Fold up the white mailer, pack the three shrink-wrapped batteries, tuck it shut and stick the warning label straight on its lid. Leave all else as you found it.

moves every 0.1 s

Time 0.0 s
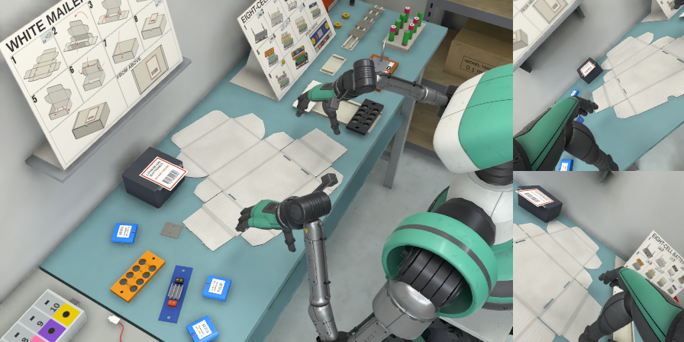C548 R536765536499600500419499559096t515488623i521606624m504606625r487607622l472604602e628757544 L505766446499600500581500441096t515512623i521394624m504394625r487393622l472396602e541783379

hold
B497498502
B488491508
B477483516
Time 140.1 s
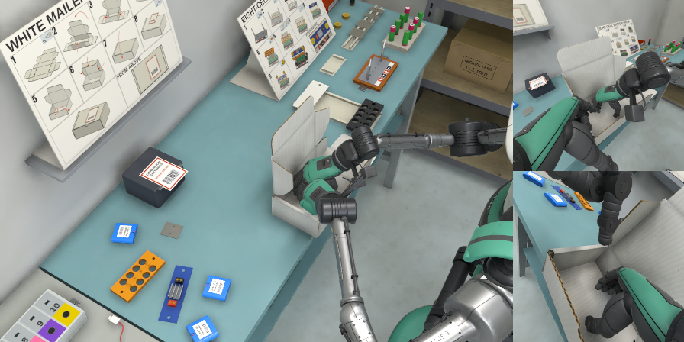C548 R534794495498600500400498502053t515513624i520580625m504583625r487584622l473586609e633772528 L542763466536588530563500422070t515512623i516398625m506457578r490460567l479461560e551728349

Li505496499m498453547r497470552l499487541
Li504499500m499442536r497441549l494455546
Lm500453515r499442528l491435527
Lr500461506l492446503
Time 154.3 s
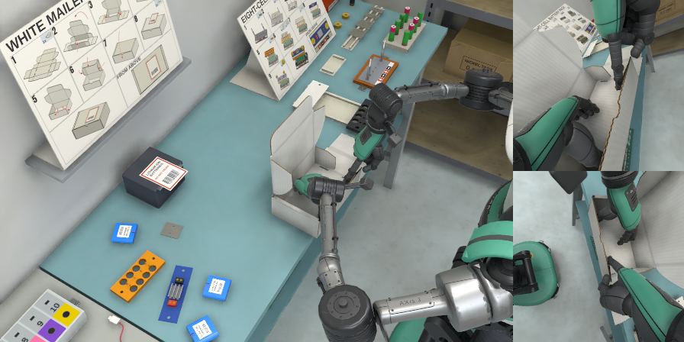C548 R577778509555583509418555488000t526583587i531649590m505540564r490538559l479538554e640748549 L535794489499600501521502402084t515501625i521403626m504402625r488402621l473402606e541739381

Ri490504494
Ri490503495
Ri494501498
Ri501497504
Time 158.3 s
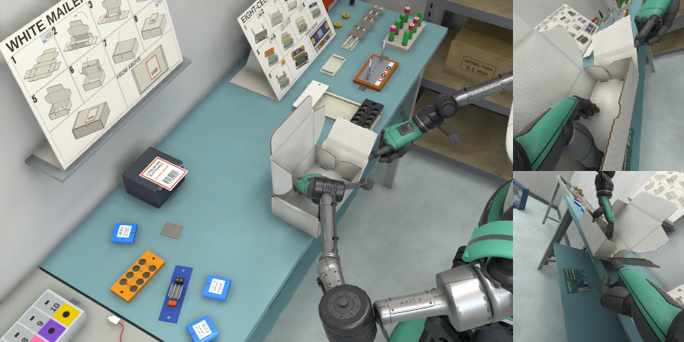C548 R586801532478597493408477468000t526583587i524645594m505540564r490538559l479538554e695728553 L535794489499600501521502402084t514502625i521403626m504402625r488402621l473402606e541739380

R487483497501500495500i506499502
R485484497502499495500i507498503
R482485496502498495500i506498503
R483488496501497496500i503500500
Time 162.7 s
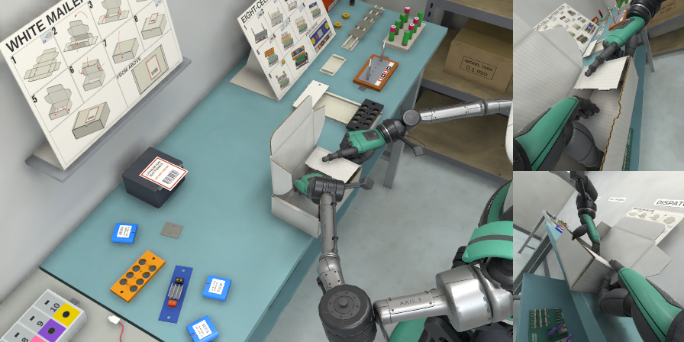C548 R555798523447582477425443468000t527577583i521644596m505540564r490538559l479538554e679757549 L535793489499600501521501402085t515502625i521403626m504401625r488402621l473402606e541739381

L496475502498499499500t500503500i500498500r500499500e497486504
Rt504510500i509499502l499500500 L497458504497498499500t500503500l500499499e495478507
Rt505509503i510498502 L501457503497496499500
R501503501t505509502i510498501 L506466502499494498500r500499500
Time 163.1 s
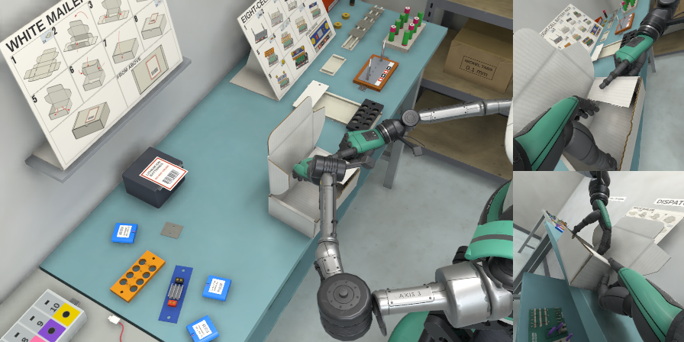C548 R554798524447582477424443468000t530583586i529646593m505540564r490538559l478538554e679757549 L534778490501600497525497403089t515505625i521401626m504401626r488401621l473404606e539732383

Rt506509499i509500498 L510474501502489497500
R501504499501500499500t505507495i505503495 L515482499503485496500
Rt502504493i499504495 L518489499504483495500
Rt498496501i491499502 L521494501504482495500
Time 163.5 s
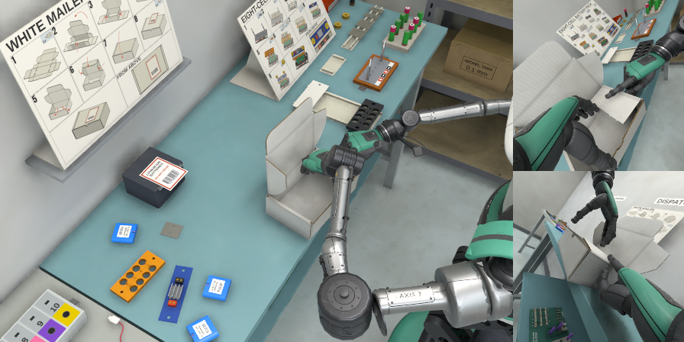C548 R554799524448582477424443468000t535589583i534650588m505540564r490538559l478538554e679757549 L540772490506600502542500409090t515506625i521401626m504401626r488401621l473404607e539730382

Rt495492508i489495508 L523499504504482494500
R500501501t497492507i489492511 L524501507504483493500
Rt499497502i489491511 L522502509504486494500e499504509
Ri490491511 L513502507503492496500
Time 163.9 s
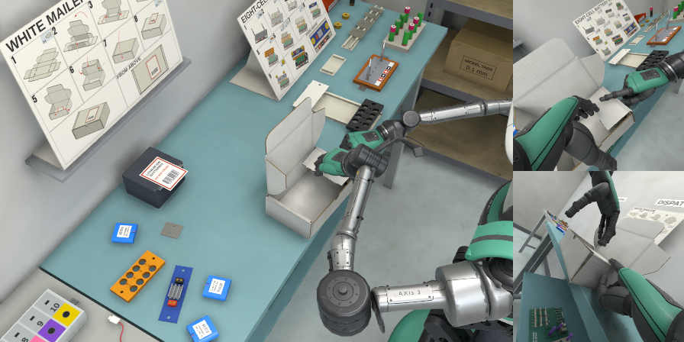C548 R555799523447582478425443467000t531582589i523646594m505540564r490538559l478538554e679757549 L551771493514598512564501423090t515506625i521401626m504401626r488401621l473404607e539732385

Rt500502499i494490511
Rt499502495i499491509
Rt499501497i505496505
R499500500500500500500t499500498i510498502 L499500500
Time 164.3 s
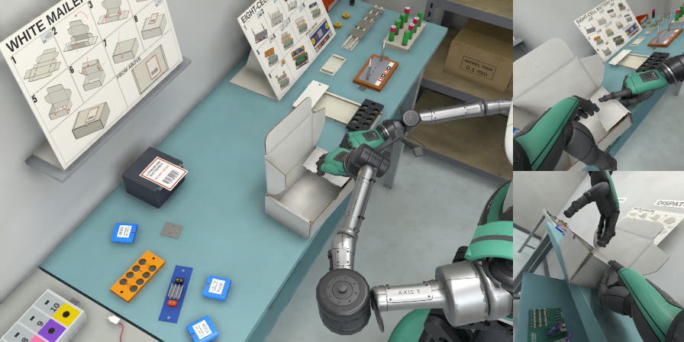C548 R554798523447582478425443468000t531583586i524644597m505540564r490538559l478538554e679757549 L551772494514598513565500424090t515506625i521401626m504401626r488401621l473404607e539732386

R500500500t499500497i510499500
Rt499501500i511503495
Ri509503495
Ri505503495
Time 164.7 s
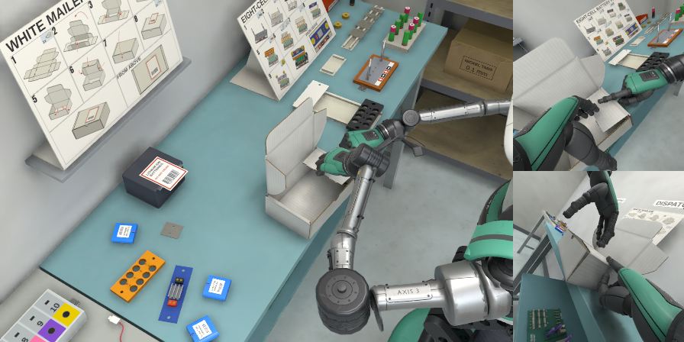C548 R554798523447582478425442468000t530583586i534647592m505540564r490538559l478538554e679757548 L551772494514598512564500424090t515506625i521401626m504401626r488401621l473404607e539732386

Rt500500502i497504495
Ri490503496
Ri489499501
R501502500i489494508 L498500498499502501500
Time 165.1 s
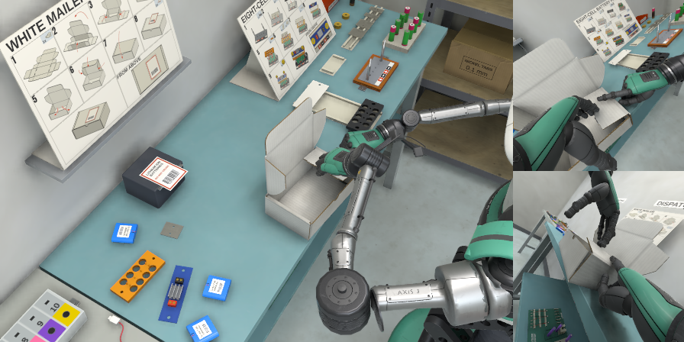C548 R554798523447582478425442467000t530583587i526650588m505540564r490538559l478538554e679757548 L551771494514598512564500423090t515506625i521401626m504401626r488401621l473404607e539732386

R502503500500500499500i490491511 L496500497499503501500
R502504500i494491511 L496499496499503501500
Rt500500499i500491511 L501500499500500500500
Rt500498499i506491510 L510501505502495498500
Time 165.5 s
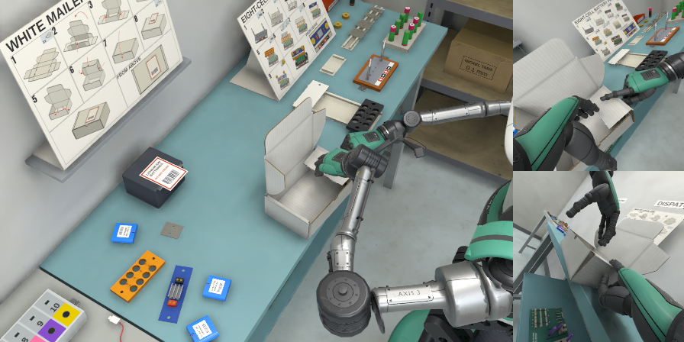C548 R555799523447582478425442467000t530583587i522645595m505540564r490538559l478538554e680757548 L551771493514598512563500422090t515506625i521401626m504401626r488401621l473404607e539732384

R500502501t501496501i509490510 L515504510502493497500
Rt500499498i509490510 L512508511
Rt499501500i509490510 L507510508
Rt498503499i509491508
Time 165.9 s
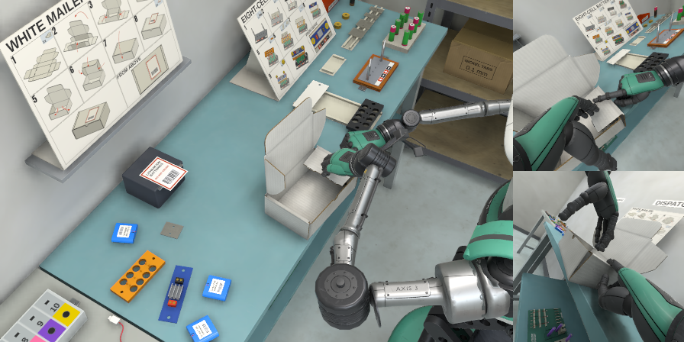C548 R555799524447581477425442469000t529582586i528643597m505540564r490538559l478538554e680757548 L555775496515598513567500426089t515506625i521401626m504401626r488401621l473404607e539734389

Ri507492508
Rt499501501i505493507
Ri502494506
Ri500494506
Ri498495505
Ri497495505 L501499499
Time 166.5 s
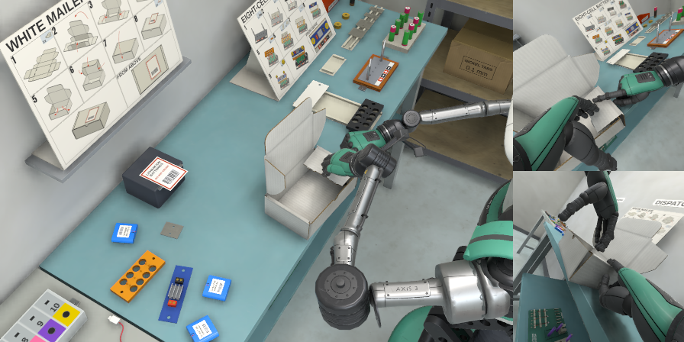C548 R555799523447582477425442469000t528583587i527644597m505540564r490538559l478538554e680757548 L555775496515598514567500426090t515506625i521401626m504401626r488401621l473404607e539735389

hold
Ri499494506
Ri501494507
Ri503493507
Ri505493508
R500503497i506493508 L495500497501502500500
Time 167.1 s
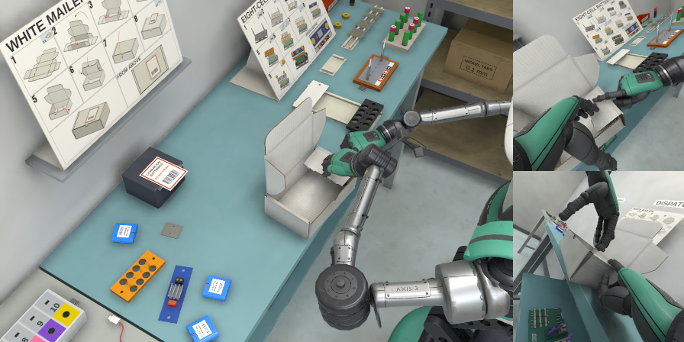C548 R555799523447582477425442468000t528583587i526644596m505540564r490538559l478538554e680757548 L555774496515598514567500426090t515506625i521401626m504401626r488401621l473404607e539735389

R498503495i507493507 L489501494501503500500
R497503493 L488503493501504499500
R497503492i505494506 L490505494501504498500
R498503493i504495505 L493509496502503498500
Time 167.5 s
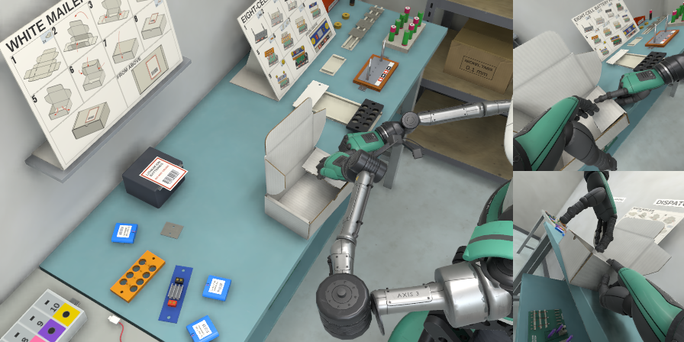C548 R554799522447582477425442469000t528583587i529642598m505540564r490538559l478538554e678757548 L551776494517597514563500422090t515506625i521401626m504401626r488401621l473404607e539735384

Rt502499498i501496504 L496511497502502497500
R500503497t503497500i497498502 L499512499502501497500
Rt502496502i494499501 L501510501502501498500
Rt501496501i492500499 L502512501
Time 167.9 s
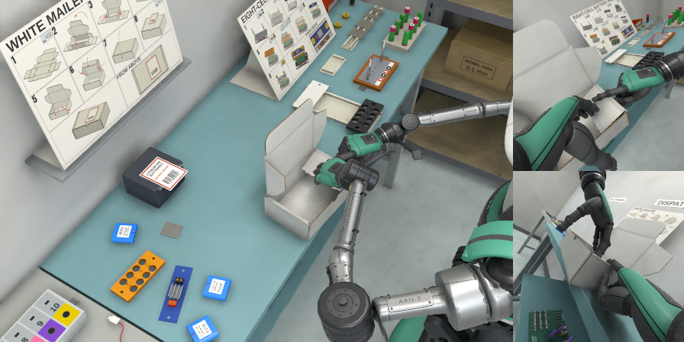C548 R553799521447582477425442468000t530582586i528642598m505540564r490538559l478538554e678757548 L550779494521596517561500421089t515506625i521401626m503402625r488401621l473404607e540738381

Rt501497500i492502498 L501515501500500499500m501499500e501503500
Rt501499498i495503497 L501518501
L501521501
Rt500507497i509498503 L503518503i500501499
